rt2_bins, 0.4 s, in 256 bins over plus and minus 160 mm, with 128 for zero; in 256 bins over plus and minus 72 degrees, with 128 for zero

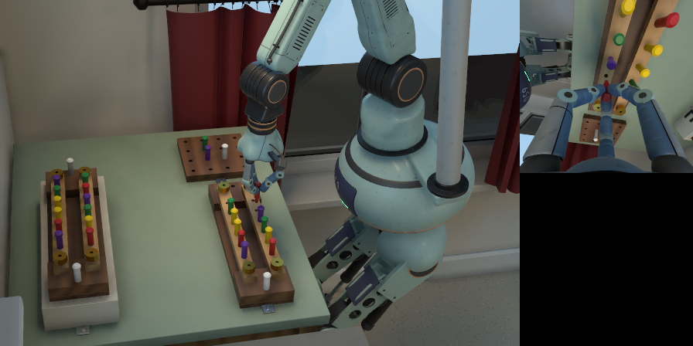R 300 143 118, 0 0 -100, 96 -28 0, 7, tips 0 -10 145, 9 5 146, -11 6 145. Base. Camera 659 1476 1155, -21 -78 -59, -97 22 5

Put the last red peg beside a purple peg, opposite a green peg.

0 128 129 127 128 128 128 255 128 128 128 128 128 128 128 128 128 128 128 128
